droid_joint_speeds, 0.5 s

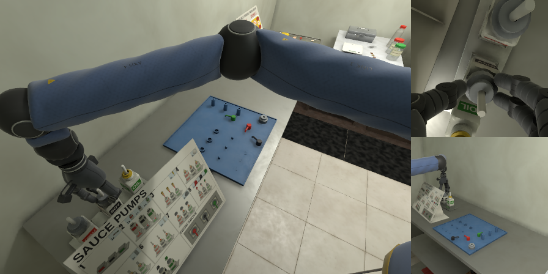R joints 94 5 -99 64 -84 7 132, 901 92 140, 0 0 -100, 95 31 0, 37, tips 0 -29 176, 15 29 177, -15 31 178. Torso joints 721. Base. Camera 479 161 729, 35 -58 -74, -85 -52 1

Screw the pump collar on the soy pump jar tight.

[0.05, -0.01, -0.12, 0.01, 0.08, 0.11, 0.42, 0.85, 0.000, 0.000, 0.000, 0.000, 0.000, 0.000, 0.000, 0.000, 0.000, 0.004, 0.000, 0.000, 0.000]
